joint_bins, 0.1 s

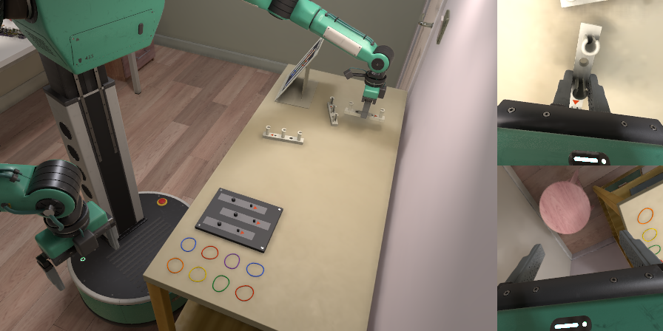R joints 50 68 -71 118 69 -81 49, 458 -351 976, 0 0 -100, 0 100 0, 110. L joints 39 58 -48 54 72 -72 8, 567 671 861, 0 0 -100, -33 94 0, 22. Torso joints 791. Base. Camera 941 -489 1632, -44 58 -68, 77 64 5

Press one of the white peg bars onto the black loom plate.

128 128 128 128 128 128 128 255 125 132 128 145 127 125 142 27 128 128 128 128
